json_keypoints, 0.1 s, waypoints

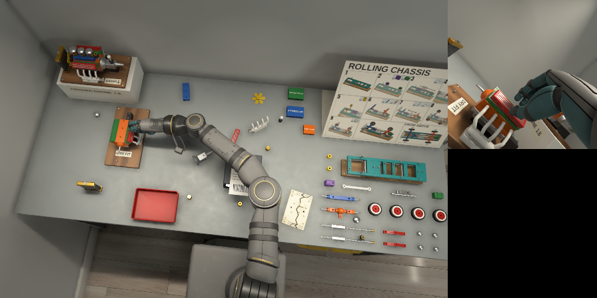R 516 424 103, 3 71 -71, -6 71 71, 9, tips 13 30 105, 18 52 105, 4 51 106. Base. Camera 139 89 1153, 31 3 -95, 11 -99 0
{"arm": {"points": [513.1, 339.2, 187.6, 517.2, 413.9, 92.6, 515.3, 434.6, 113.3], "thumb": [12.7, 29.5, 105.0], "index": [17.5, 52.3, 105.3], "middle": [3.5, 50.8, 105.7]}, "base": [0.0, 0.0, 0.000]}

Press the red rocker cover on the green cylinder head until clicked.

{"arm": {"points": [513.9, 341.0, 186.9, 516.5, 418.9, 95.1, 515.3, 433.1, 109.2], "thumb": [12.7, 35.5, 105.0], "index": [17.5, 47.3, 105.3], "middle": [3.5, 44.8, 105.7]}, "base": [0.0, -0.2, 0.000]}
